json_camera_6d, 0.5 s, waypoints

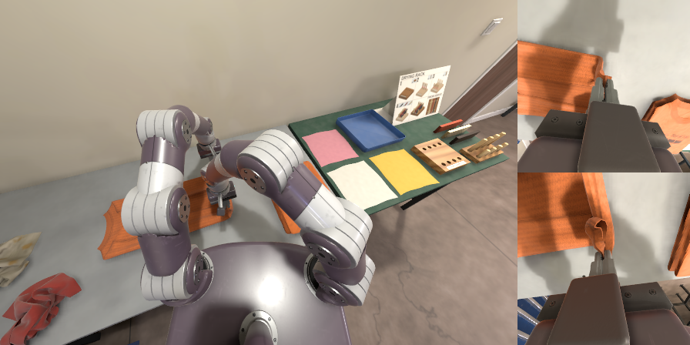R -133 128 699, 0 58 82, 94 -28 20, 4. L -212 -52 823, -2 52 85, 94 -28 19, 7. Base. Head 0 54. Camera 1568, 0 -58 -81
{"right": {"position": [-0.133, 0.128, 0.699], "rotation": [-0.343, -0.767, 0.542, 0.939, -0.280, 0.198], "gripper": 0.004}, "left": {"position": [-0.212, -0.052, 0.823], "rotation": [-0.343, -0.804, 0.486, 0.939, -0.284, 0.193], "gripper": 0.007}, "base": [0.000, 0.000, 0.000], "head": [-0.002, 0.949]}

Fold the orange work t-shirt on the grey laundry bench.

{"right": {"position": [-0.161, 0.122, 0.674], "rotation": [-0.344, -0.766, 0.543, 0.939, -0.279, 0.201], "gripper": 0.000}, "left": {"position": [-0.239, -0.058, 0.797], "rotation": [-0.342, -0.815, 0.468, 0.939, -0.284, 0.194], "gripper": 0.007}, "base": [0.000, 0.000, 0.000], "head": [-0.002, 0.949]}
